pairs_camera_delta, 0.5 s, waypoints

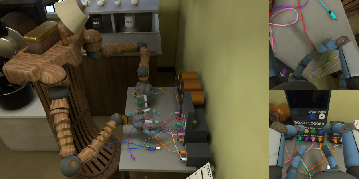R 160 219 1485, 99 7 13, -5 99 -10, 76, tips 0 -48 179, 48 0 179, 0 48 179, -47 0 179. L 76 83 1763, 5 77 64, -99 11 -6, 22, tips 0 21 163, 146 0 157, 0 -21 163, -146 0 157. Base. Camera 1328, -5 -77 -64

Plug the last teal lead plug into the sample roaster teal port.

R: position x=-59 y=-22 z=+40 rotation rx=-0.5 ry=-2.8 rz=-2.4 grip=+1 thumb thumb_x=+0 thumb_y=+1 thumb_z=+1 index index_x=+0 index_y=+0 index_z=+1 middle middle_x=+0 middle_y=+1 middle_z=+0 ring ring_x=+0 ring_y=+0 ring_z=+0 | L: position x=-96 y=+25 z=+48 rotation rx=+0.0 ry=-0.4 rz=-0.3 grip=-1 thumb thumb_x=+0 thumb_y=+0 thumb_z=+0 index index_x=+1 index_y=+0 index_z=-1 middle middle_x=+0 middle_y=+1 middle_z=+0 ring ring_x=+1 ring_y=+0 ring_z=+0 | base forward=+0 left=+0 turn_left=+0.0
